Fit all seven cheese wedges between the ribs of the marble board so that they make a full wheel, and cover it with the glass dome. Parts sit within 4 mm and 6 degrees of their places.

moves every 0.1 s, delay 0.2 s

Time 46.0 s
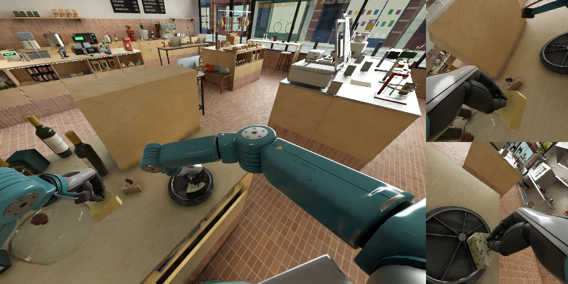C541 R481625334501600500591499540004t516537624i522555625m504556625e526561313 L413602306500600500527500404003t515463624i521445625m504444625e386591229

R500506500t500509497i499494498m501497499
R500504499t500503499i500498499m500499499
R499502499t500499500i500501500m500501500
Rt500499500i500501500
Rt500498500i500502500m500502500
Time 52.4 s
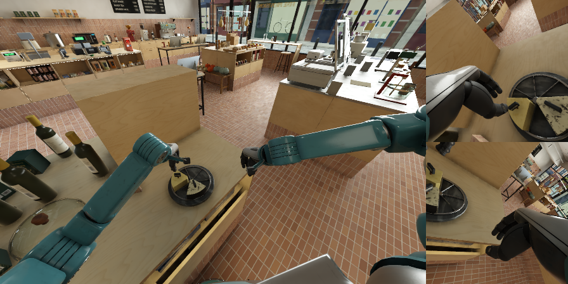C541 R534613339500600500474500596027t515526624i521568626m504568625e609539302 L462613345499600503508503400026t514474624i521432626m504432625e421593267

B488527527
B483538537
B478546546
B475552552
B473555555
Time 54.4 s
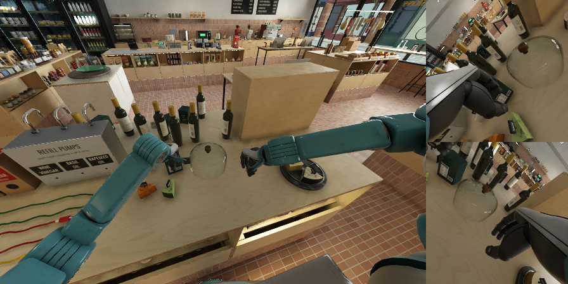C541 R535613339500600500474500596027t515526624i521568626m504568625e610539302 L462613345500600503507503400026t515474624i521432626m504432625e423593267

hold
hold
hold
hold
hold
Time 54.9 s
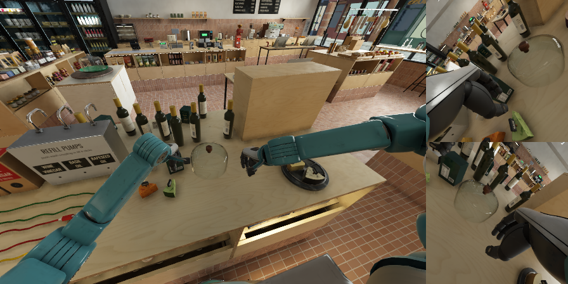C541 R534613339500600500474500596027t515526624i521568626m504568625e609539302 L462613345499600503508503400026t515474624i521432626m504432625e422593266

hold
R498500500500499500500 L498500500500499500500
R488500500500495500500 L490500500500496500500
R476500499500490500500 L478500500500491500500
R459500499500484500500 L461501499499484500500e484498495
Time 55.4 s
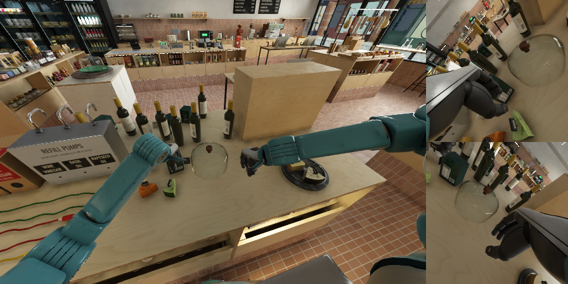C541 R531613339500600500469500595027t515526624i521568626m504568625e607538303 L459613345499600503512503401026t515474624i521432626m504432625e421593266

R444500499500478500500 L449501499499478500500e480497494
R436501498500475500500 L441500499500474499500e481497493
R435501498500474500500 L439500499500473499500
R435500498500473500500e447491521 L438501498499473500500
R434500498500473501500e444492517 L438501498499473500500
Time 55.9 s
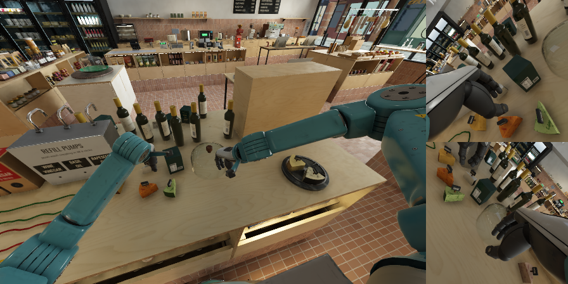C541 R501613338501600499433501574027t515526624i521568626m504568625e587536316 L431613344500600501552501414026t515474624i521432626m504432625e412592263

R434500498500474501500e444491512 L438500499500473500500
R434500498500474501500e439493508 L439501499500473500500
R436501499501474501500e439495503 L441503499500474500500e491490502
R440506499501476501500e445508499 L446509498499476500500
R449512500501480501500e459528498 L457514499500481500500
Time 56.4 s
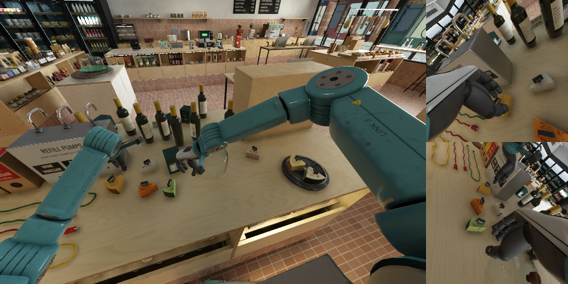C541 R470613337501600499408501539027t515526624i521568626m504568625e556531322 L402614343500600500584500445026t515474624i521432626m504432625e406589262

R462522499500484501500e469543498 L471523499500487500500
R479523501500491501500 L485522500500494501500
R492517501 L495515501500498501500
R499510500 L500509500
R501506500500500500500 L501504500
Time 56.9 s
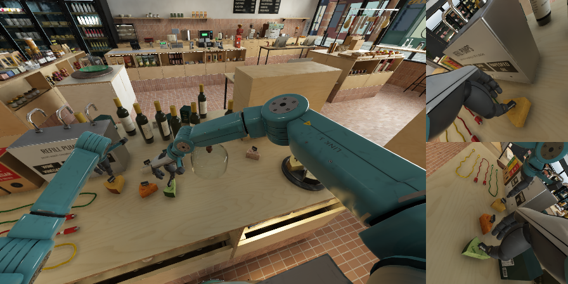C541 R453623337500600500401500516027t515526624i521568626m504568625e541546320 L388623343500600499593500464026t515474624i521432626m504432625e406588262

R501503501 L500502500
hold
hold
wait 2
R500505500 L500505500
R500511500t500503500i500496500m500497500 L501511499t501496500i500504500m500503500
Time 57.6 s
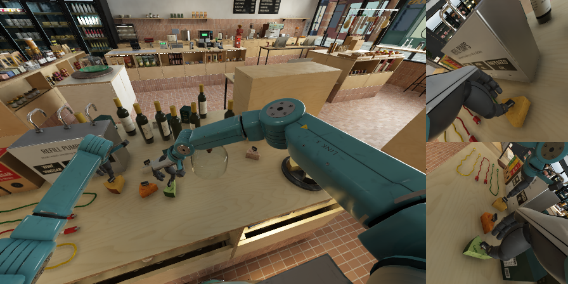C541 R453624337500600500401500516027t515526624i521568626m504568625e541547320 L388624343500600500593500464026t515474624i521432626m504432625e406589262

R501516499t500505500i500494500m500495500 L501516499t501494500i500506500m500505500
R501517499i500494500m500495500 L500517499i500506500m500505500
R500515500t500504500i500494500m500495500 L500515500t500495500i500506500m500506500
R500511500t500504500i500494500m500495500 L500511500t500496500i500506500m500506500
R500506500i500494500m500495500 L500506500t500496500i500506500m500506500
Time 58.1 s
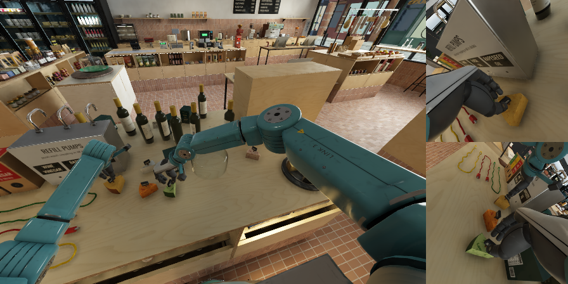C541 R453631337500600500401500516017t515530624i521562626m504563625e540552320 L388631343500600500593500464016t515468624i521438626m504437626e407591261

Rt500504500i500493500m500494500 Lt500496500i500507500m500506500
Rt500504500i500493500m500494500 Lt500496500i500507500m500506500
Rt500504500m500494500 Lt500501500i500502500m500506500
Rt500501500m500499500 Lt500496499i500505498m500502499
R500500500t500506498i499494498m501499499 Lt501490497i500507497m501502498
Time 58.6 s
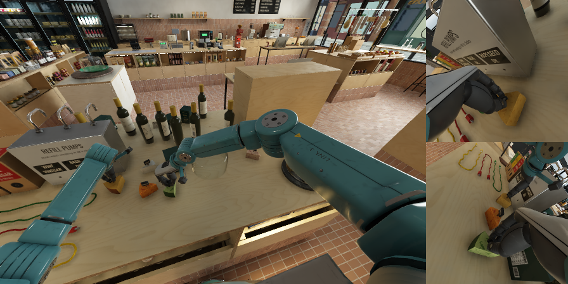C541 R453633337500600500401500516006t515534625i521555627m504555626e540554319 L388633343500600500593500464005t515465625i521445627m504445626e407591261

Rt501512496i499491496m501498498 Lt501484495i500509496m501502497
Rt501515495i499490496m501496498
Rm500496498 Lt501485495i499510496m500505498
R500495500i499489496m500495498 L500495500
R500487500t502514496 L500487500
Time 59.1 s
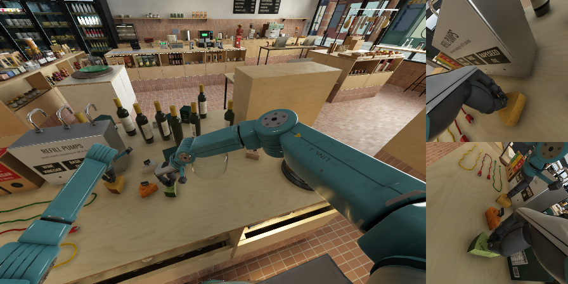C541 R453633337500600500401500516003t515535624i521553626m505555625e540554319 L388633343500600500593500464003t515464624i522446626m504445625e407591260

R500474500e504480503 L500473500
R500460500e506472504 L500459500
R500451500e509468503 L500451500
R500450500e508471502 L500450500
R500456500e508474500 L500456500
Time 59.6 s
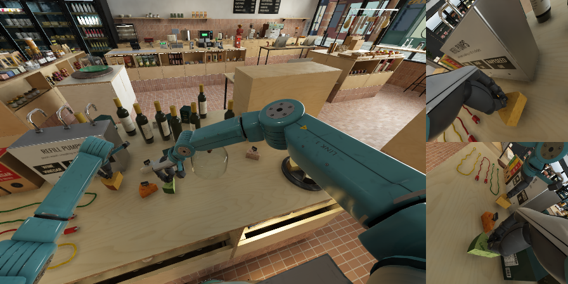C541 R453617337500600500401500516003t515535625i521553626m504554626e543543321 L388618343500600500593500464003t515464624i522446626m504445626e405587263

R500468500 L500467500
R500480500 L500480500
R500492499 L500492500
hold
hold
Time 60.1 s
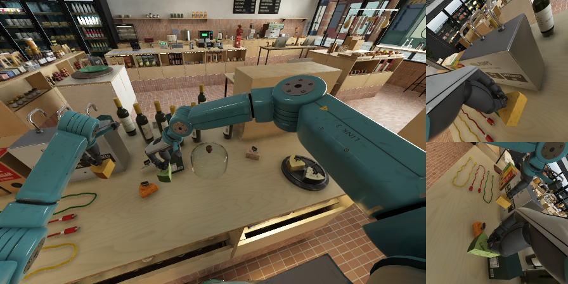C541 R453603337500600500401500516003t515535625i521553626m504554626e545535321 L388603343500600500593500464003t515464624i522446626m504445626e403582266

hold
B498496500
B496490500
B493482500
B490475500
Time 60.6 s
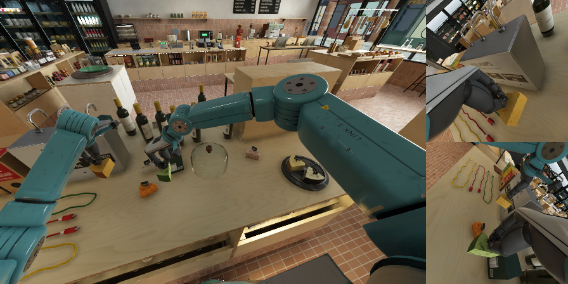C541 R453603337500600500401500516003t515535625i521553626m504554626e545535321 L388603343500600500593500464003t515464624i522446626m504445626e404582266

B487469500
Lt502485495 B484463500
Rt503514495 B482457500
B480452500
B478447500
